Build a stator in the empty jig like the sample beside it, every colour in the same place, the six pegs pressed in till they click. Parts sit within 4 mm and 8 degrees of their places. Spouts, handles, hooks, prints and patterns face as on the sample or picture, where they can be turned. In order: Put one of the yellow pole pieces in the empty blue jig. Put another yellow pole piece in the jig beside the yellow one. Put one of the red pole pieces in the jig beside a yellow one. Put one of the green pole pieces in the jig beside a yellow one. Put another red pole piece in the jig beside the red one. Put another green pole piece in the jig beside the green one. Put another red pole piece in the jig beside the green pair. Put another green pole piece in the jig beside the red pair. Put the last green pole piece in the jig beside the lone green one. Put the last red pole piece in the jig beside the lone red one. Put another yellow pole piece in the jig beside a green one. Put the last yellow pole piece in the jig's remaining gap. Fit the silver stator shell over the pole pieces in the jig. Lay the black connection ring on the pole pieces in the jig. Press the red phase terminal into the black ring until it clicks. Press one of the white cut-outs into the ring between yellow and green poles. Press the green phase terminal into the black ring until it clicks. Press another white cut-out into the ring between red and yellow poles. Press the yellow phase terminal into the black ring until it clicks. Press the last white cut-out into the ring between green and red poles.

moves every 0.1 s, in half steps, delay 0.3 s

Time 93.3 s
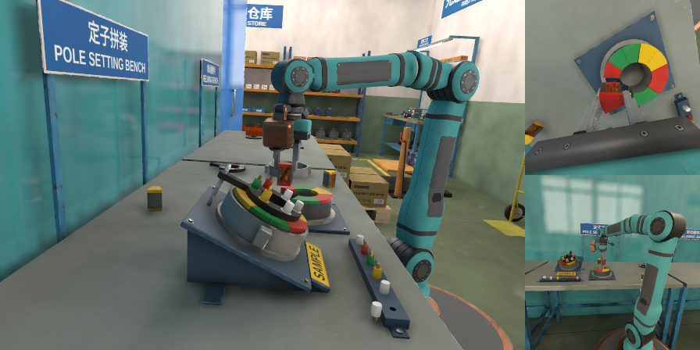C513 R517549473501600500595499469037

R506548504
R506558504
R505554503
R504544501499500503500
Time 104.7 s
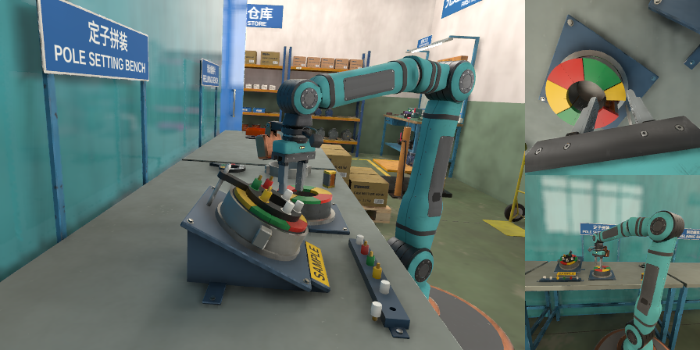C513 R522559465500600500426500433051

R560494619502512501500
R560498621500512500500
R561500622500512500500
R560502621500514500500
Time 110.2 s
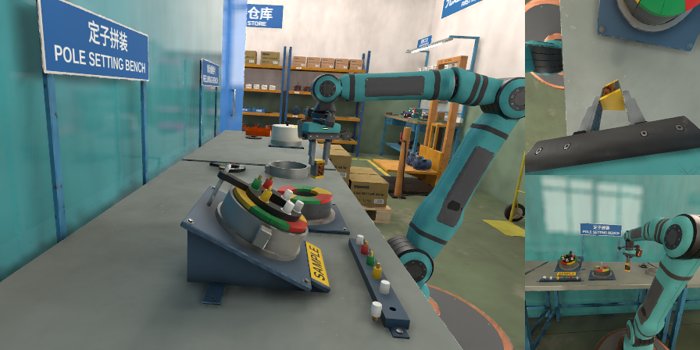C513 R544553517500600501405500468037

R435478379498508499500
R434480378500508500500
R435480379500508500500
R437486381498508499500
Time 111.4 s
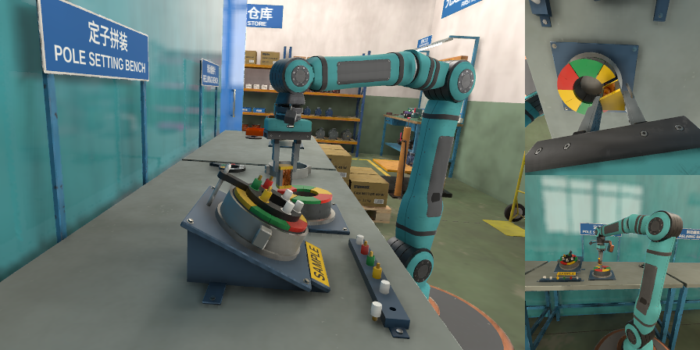C513 R516549467500600500402500479037

R502498502
R505514503
R507536504
R509556504
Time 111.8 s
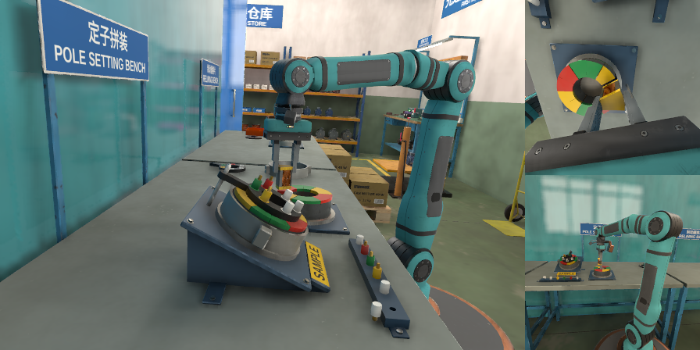C513 R516550467500600500402500479037

R509566504
R507558504502500502500
R505546503
R504532501
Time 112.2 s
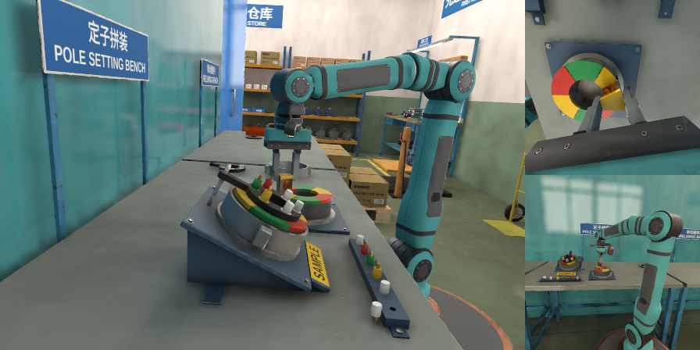C513 R517558468500600500402500479037

R502526500
R500528500
hold
hold
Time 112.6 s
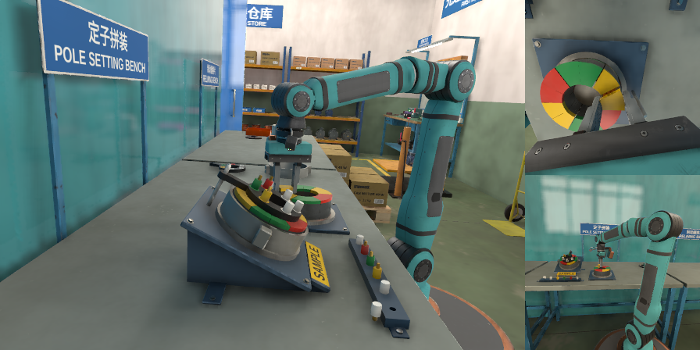C513 R518563468500600501402500479037

R500528500
hold
R500526500
R500514500
R500498500
R500494500
R502494500
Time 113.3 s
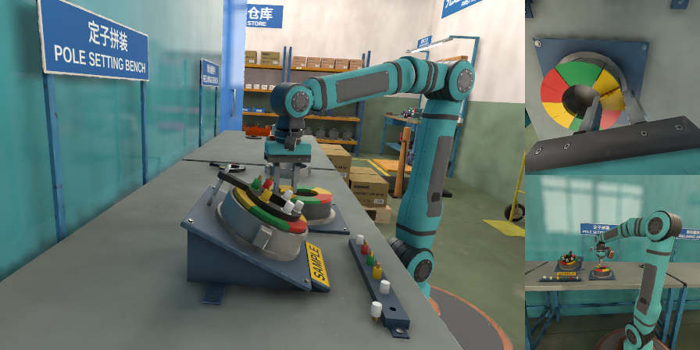C513 R518563468501600502402501479037

hold
R506494499
R506494499
hold
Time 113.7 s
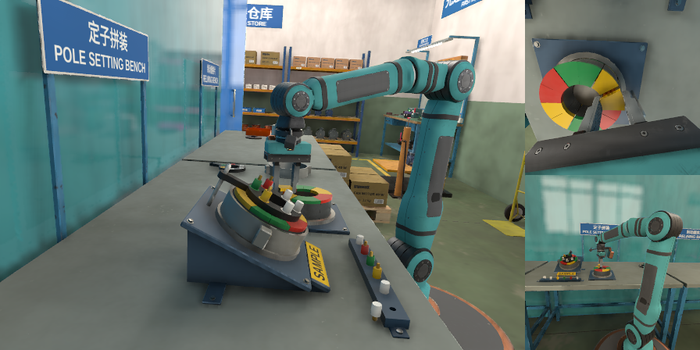C513 R517563468499600501402499479037

hold
hold
hold
hold
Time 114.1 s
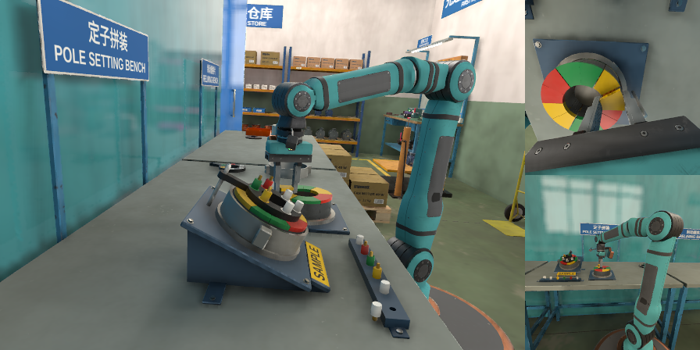C513 R518563468499600501402499479037

hold
R504494501
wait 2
R504500501
R503506503
R502512502
R500512502
R500514500
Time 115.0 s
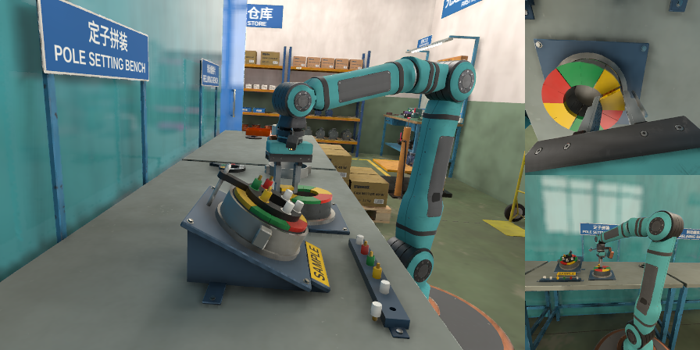C513 R518564468499600501402499479037

R502512500
hold
R502500500
hold
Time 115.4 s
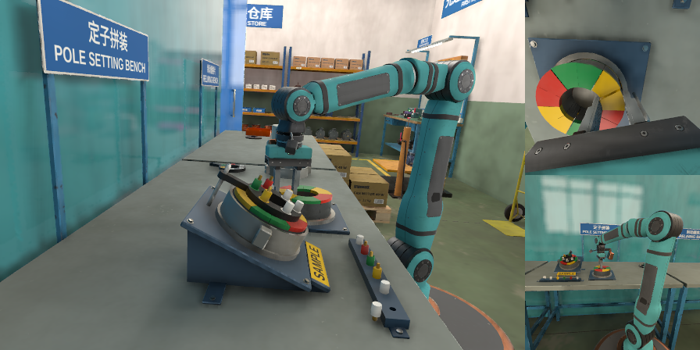C513 R518567468499600501402499479037

hold
R502498502500500500514
hold
hold
hold
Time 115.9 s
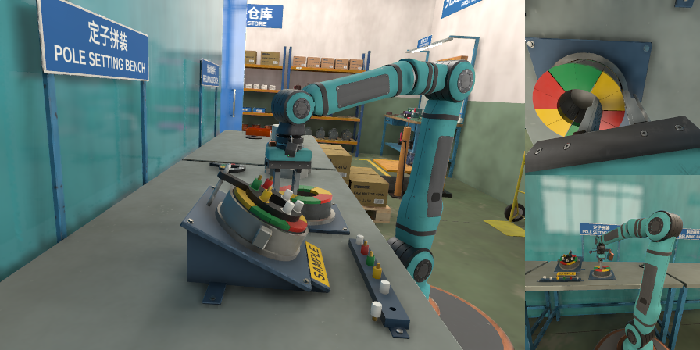C513 R518567468499600501402499479037

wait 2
R502476500
R504452501
R505416507500504500500
R507392516500510500500
R511380537498520500500
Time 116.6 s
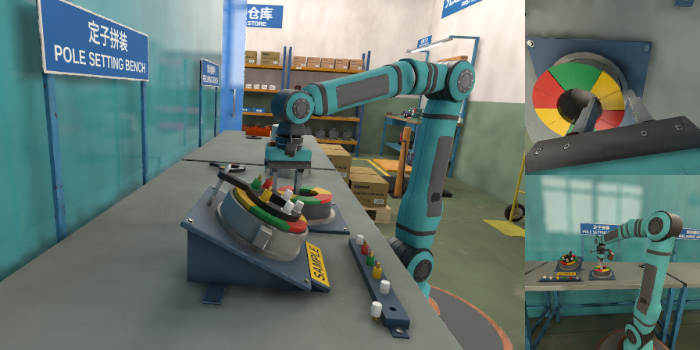C513 R518566468499600501402500479051

R517386558498528500500
R526410587500536500500
R530436608500540500500
R535466622500540500500
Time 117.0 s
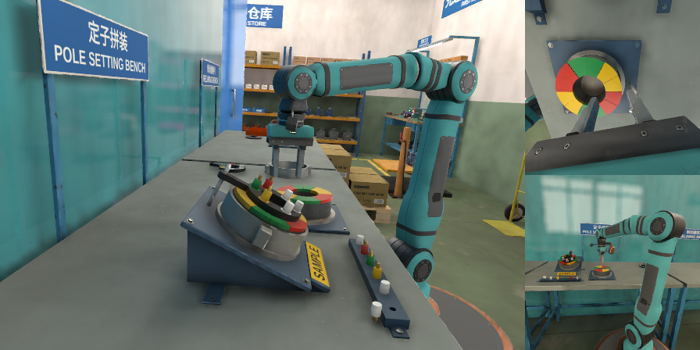C513 R519548472499600501401500486051

R535488630500540500500
R537508632502540500500
R535520631502542500500
R535528630502542500500
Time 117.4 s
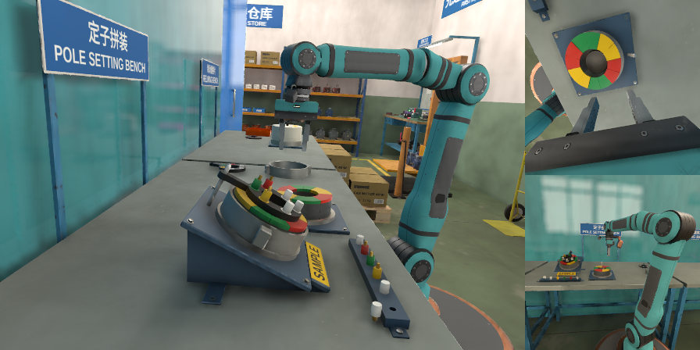C513 R523537487499600500400499507051

R533532630502542500500
R534534630502540499500
R534534628502540499500
R534534628502542499500
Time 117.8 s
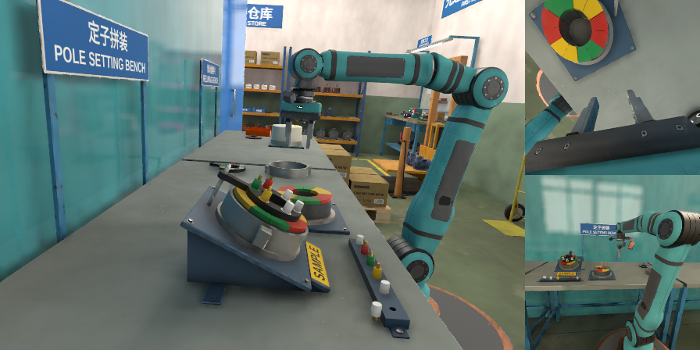C513 R529541513500600500406500534051

R535534629503542501500
R535534630503542501500
R536534630503542500500
R534534628502542499500
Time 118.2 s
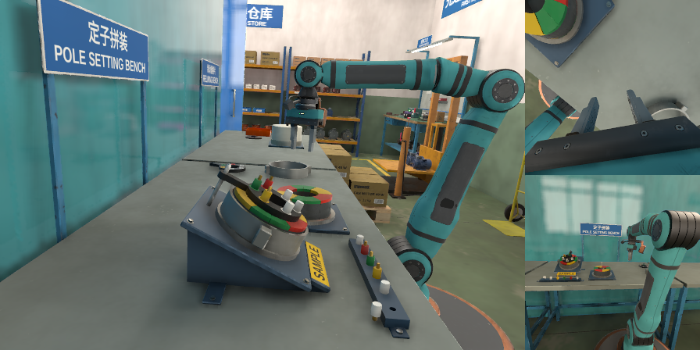C513 R535547535500600499417500556051

R533534628501540499500
R536534629501540499500
R536536630503540500500
R535536629503542500500
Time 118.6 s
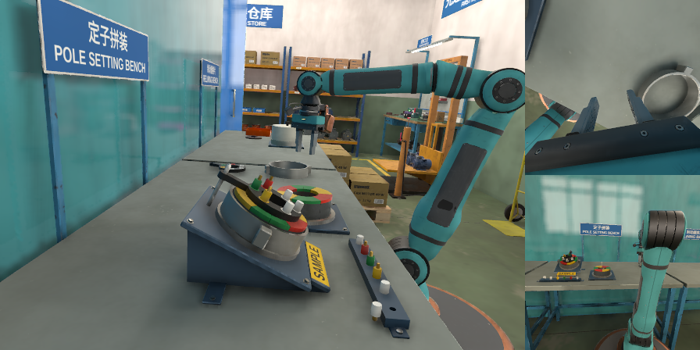C513 R541552558500600499434500575051

R533536627503542499500
R531536618503538499500
R529536604503534499500
R522530575503524499500
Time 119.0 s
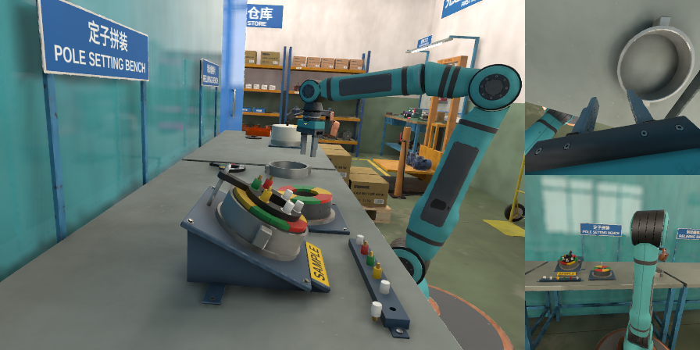C513 R547558580500600499455501589051

R515524549503518499500
R507514525
hold
hold
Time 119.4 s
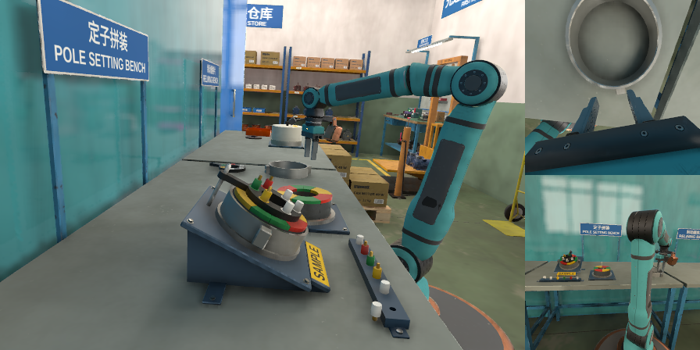C513 R551564597500600500473500596051

R500500498500500500500
hold
R502502499500500500485
R502516499
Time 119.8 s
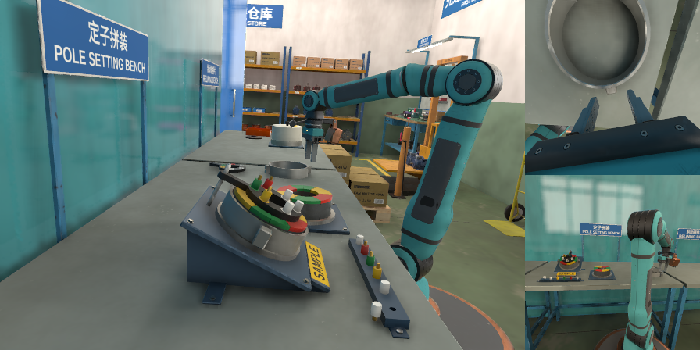C513 R551566599500600500475500597051

R504534499
R502550499
R502556499
R502546499
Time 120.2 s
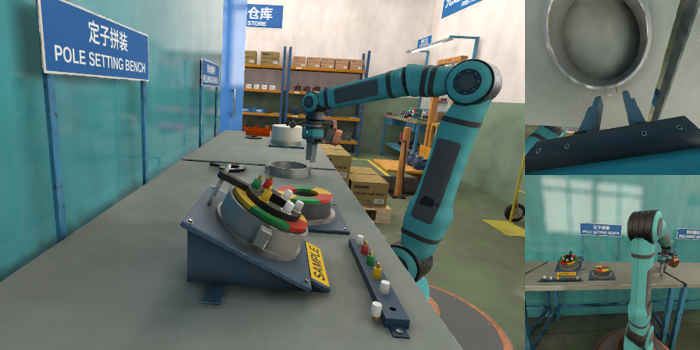C513 R552568599500600500475500597036

R502534499
hold
hold
hold
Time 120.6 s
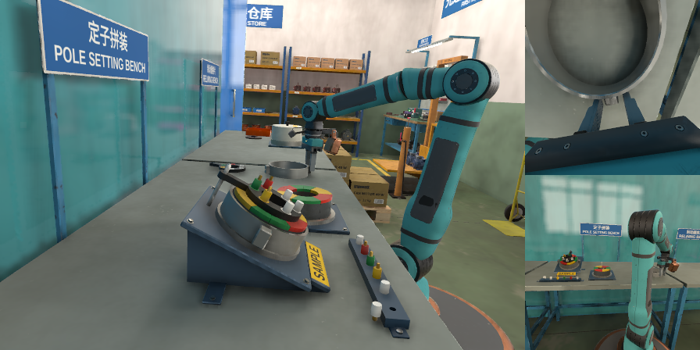C513 R552577599500600500475500597036

hold
hold
R500500498
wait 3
R500498498500500500474
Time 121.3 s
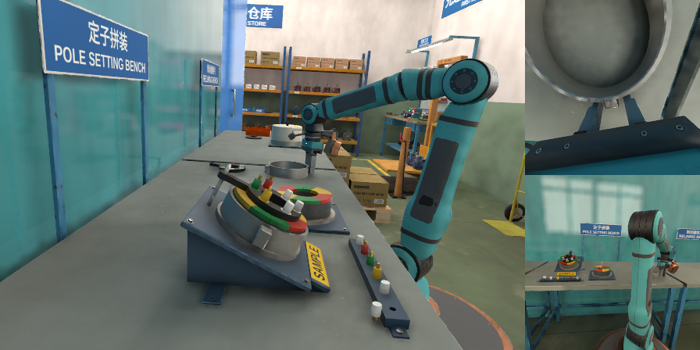C513 R552578599500600500475500597036

hold
hold
hold
hold
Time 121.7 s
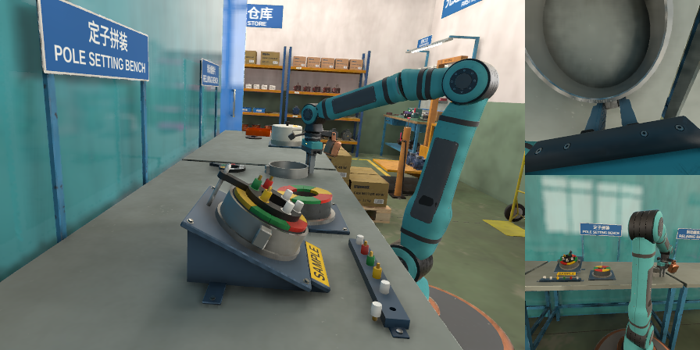C513 R552578599500600500475500597021

hold
R502478499
R502456499
R500440498
R500438498
R500458498
hold
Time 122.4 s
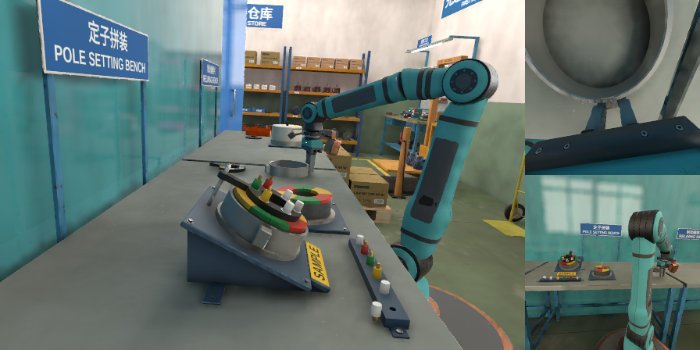C513 R552575599502600500475500597021

hold
hold
R500474498
R501448496499498504500
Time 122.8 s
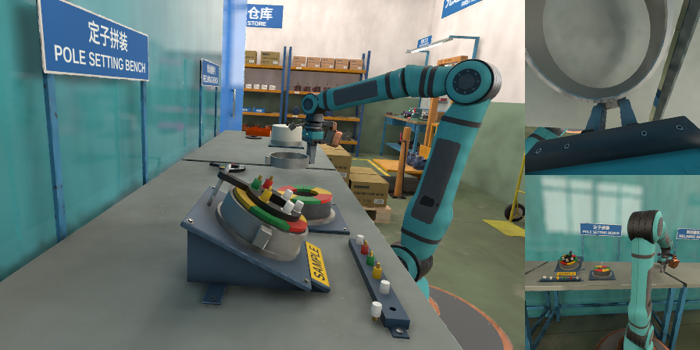C513 R552568599501600500475500597021

R500408494499490504500
R499382487499482504500
R496366478499472504500
R494362465499466502500
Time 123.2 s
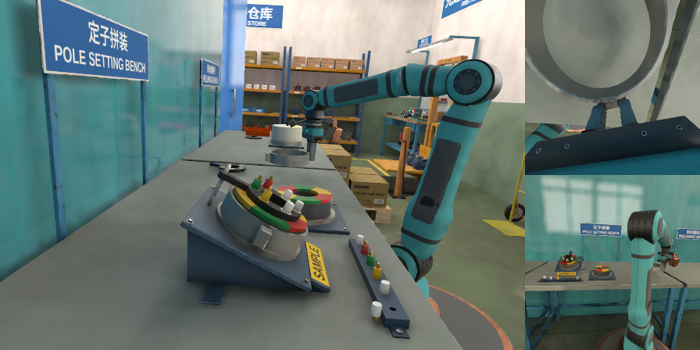C513 R552561599501600500473500596021

R490370445499464502500
R487384425499464502500
R483416400498464504500
R479448380498462503500
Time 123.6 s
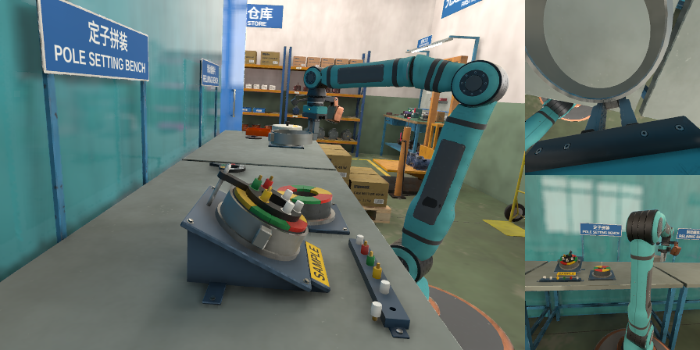C513 R551538593501600500455500589021

R476486368498462503500
R476512363498462503500
R475532365497462503500
R476540365496462502500
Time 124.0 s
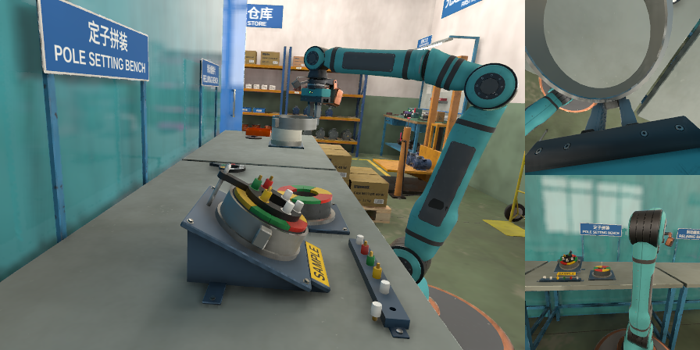C513 R547528574501600501436500577021

R476542365496462501500
R477542365496462501500
R476544365497462502500
R475544365497462502500
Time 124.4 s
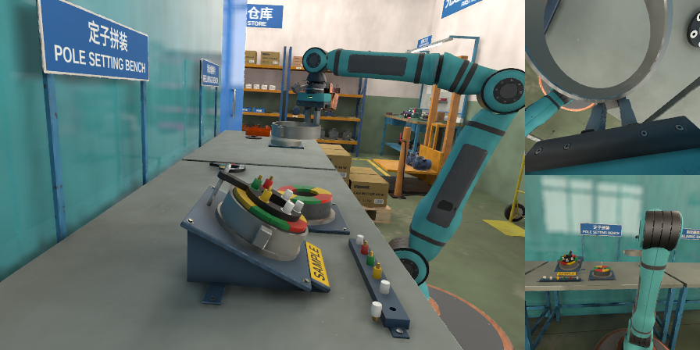C513 R543534551501600501420500560021

R475544366495462503500
R477544366495462503500
R479544365494462502500
R478546365496462501500
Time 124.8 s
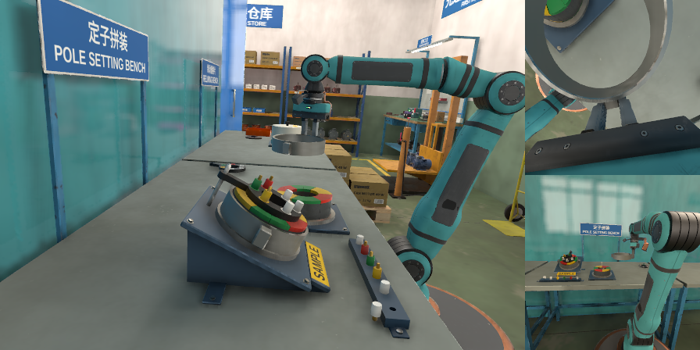C513 R538542528501600502408500540021

R479546375496464501500
R481544387496468501500
R487536415494476501500
R491528445496484501500
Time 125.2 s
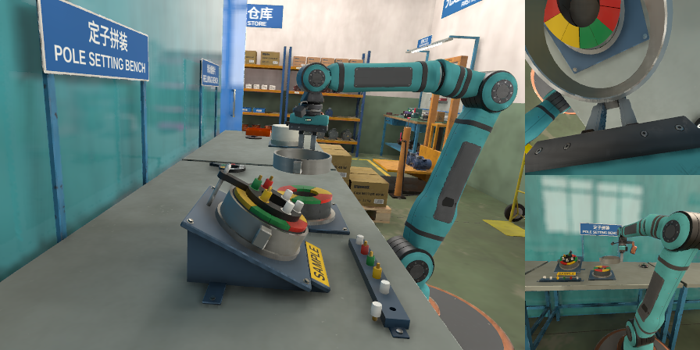C513 R535549508500600502402500521021

R497516472496492500500
hold
R502500496
R502498498496500500500
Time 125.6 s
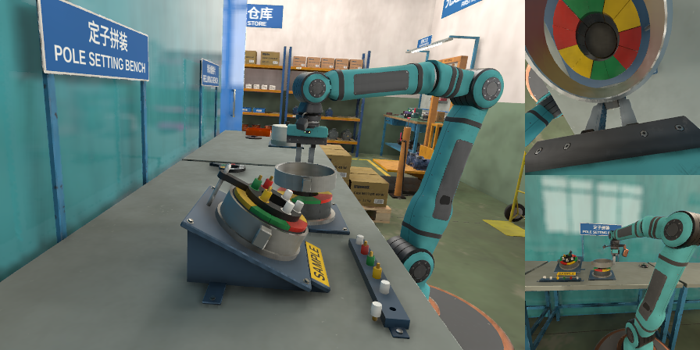C513 R532556494500600501400500506021

hold
hold
R502506500496500498500
R502516500494498498500
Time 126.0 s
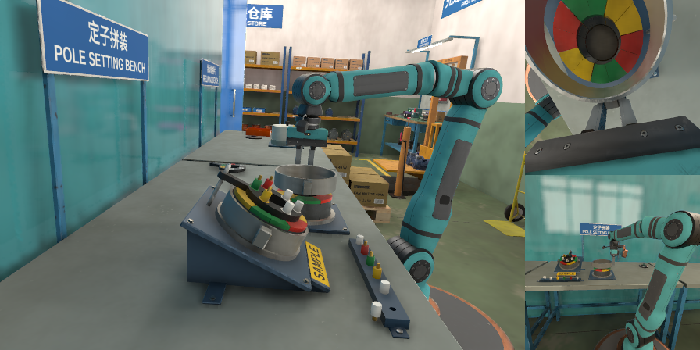C513 R532556494500600501400500506021

R502526498
R502528498494500500500
R502528500
R502530500496500500500
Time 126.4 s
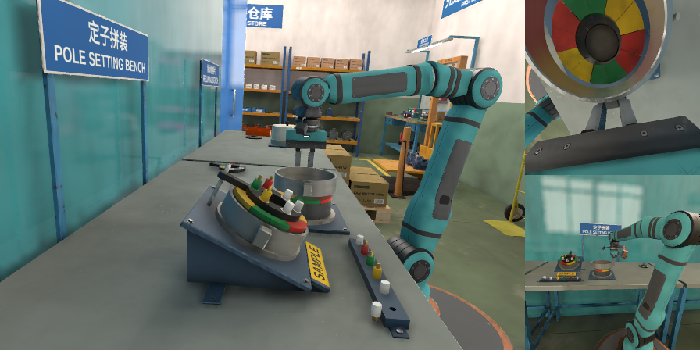C513 R532559494501600499400501505021

R502530500
R502530498
R502530500
R502528500
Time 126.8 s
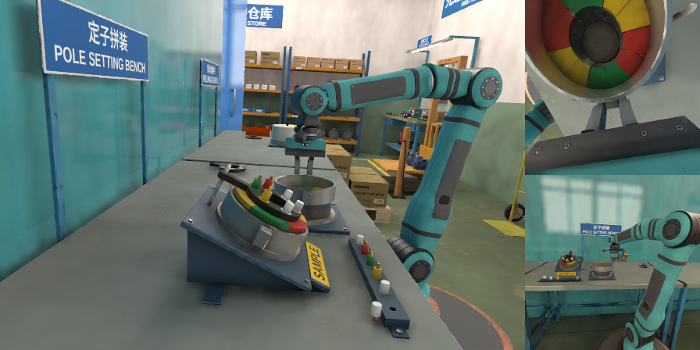C513 R532565494501600498400501505021

R502526500
R502524500
hold
R502504498
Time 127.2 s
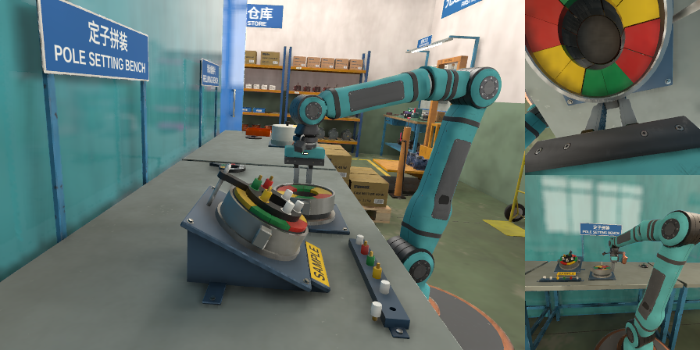C513 R532571494501600498400501505021

hold
hold
hold
R502500500500500500514
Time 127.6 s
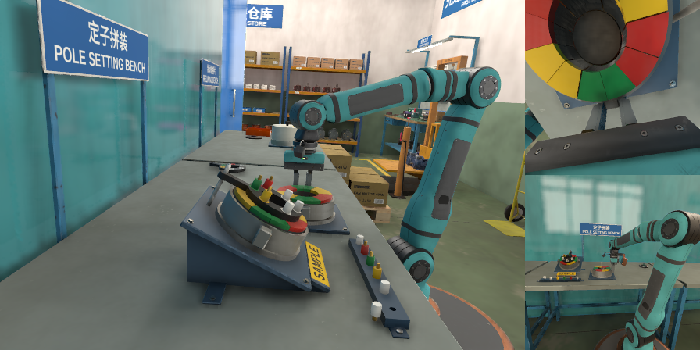C513 R532573493501600498400501505021

hold
hold
R502498500
hold
hold
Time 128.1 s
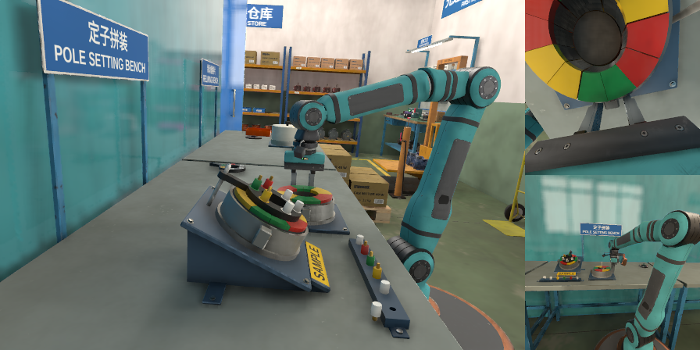C513 R532574493501600498400501505035

R502478500
R502458500
R498442506
R493442514500498500500
R474454539500494500500
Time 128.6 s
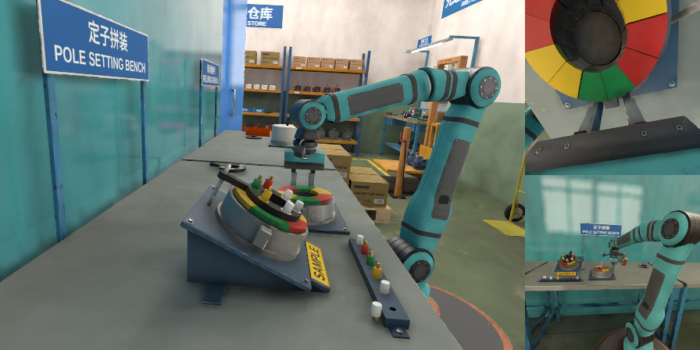C513 R532571493501600498400501505035

R455470566500490500500
R437484592500482500500
R430492606500474500500
R427496610502468502500
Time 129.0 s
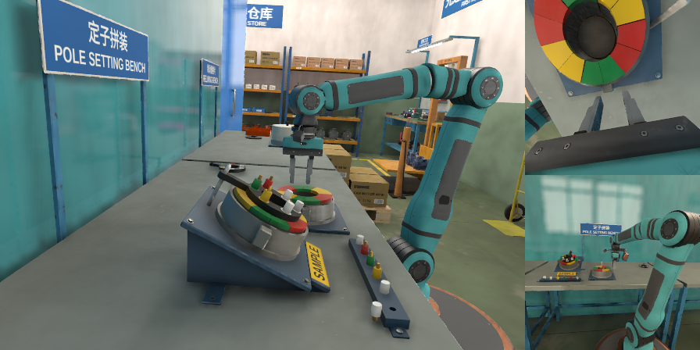C513 R528562499501600498400501502035

R426498613502466502500
R426500613502464502500
R424502614502464502500
R425502613502464502500
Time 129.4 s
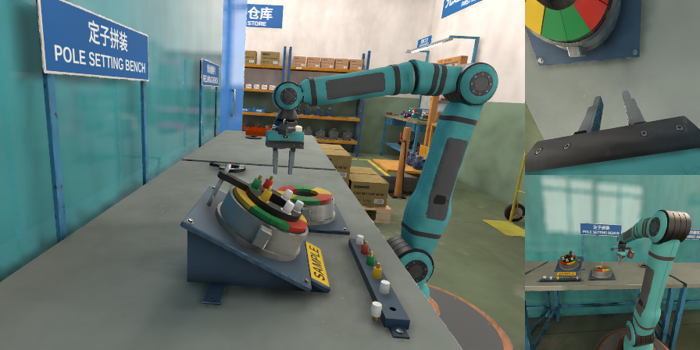C513 R517562515501600498401501488035

R424504612501464502500
R426506612502464501500
R424506612504464501500
R425506613504464502500
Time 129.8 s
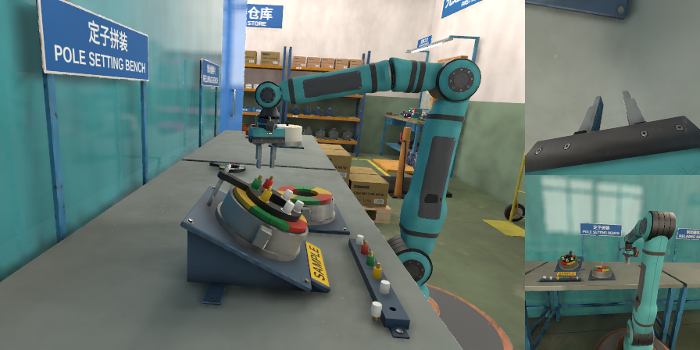C513 R502562537501600498407500464035

R425506614501464503500
R424506613502464501500
R425506613502464501500
R425506611502466501500
